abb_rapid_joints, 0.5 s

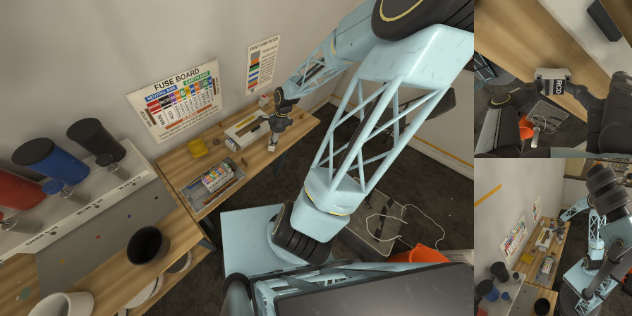R joints 36 22 28 127 -19 33 27, 558 -96 75, 3 0 -100, 94 -35 3, 37, tips 0 -31 175, 30 113 167, 0 30 178, -30 111 168. Torso joints 468. Camera 11 193 757, 55 -8 -83, -15 -99 0
MoveAbsJ [35.5,22.0,28.3,126.9,-18.9,33.5,27.0], vmax, fine, tool0;
g_MoveTo 37.4;
Set_thumb [0.0,-30.7,175.1];
Set_index [30.3,113.0,166.8];
Set_middle [0.0,30.0,177.6];
Set_ring [-30.3,111.1,168.2];
Set_torso [468.1];

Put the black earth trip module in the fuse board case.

MoveAbsJ [40.0,12.5,32.4,123.0,-9.6,45.2,18.7], vmax, fine, tool0;
g_MoveTo 22.4;
Set_thumb [0.0,6.3,158.1];
Set_index [30.3,108.1,169.9];
Set_middle [0.0,-26.2,145.7];
Set_ring [-30.3,108.0,170.6];
